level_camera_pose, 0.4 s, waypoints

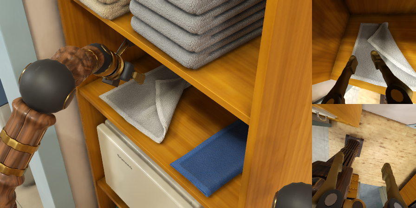R 172 735 359, 0 100 0, 63 0 -77, 100. L -95 807 995, 33 74 59, 87 0 -48, 37. Camera 2137, -2 68 74, 100 4 0
R543684340500600500563500423100 L476702499533574559587500452037

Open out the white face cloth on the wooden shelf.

L494714509517559579598501478043
